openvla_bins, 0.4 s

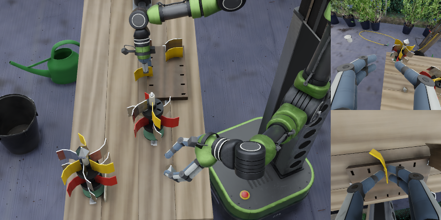R -76 -174 1899, 8 47 88, -4 -88 47, 7, tips 0 -12 146, 12 11 147, -12 13 147. L 15 146 1260, -82 37 43, -7 -82 57, 40, tips 0 29 145, 12 -28 147, -12 -28 147. Base. Camera 1543, -1 -57 -82

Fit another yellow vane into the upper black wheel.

128 129 128 128 128 128 0 128 129 128 128 127 128 128 123 128 128 128 128 128 128 128 80 128 128 128 128 128 128 128 128 128 128 128 128
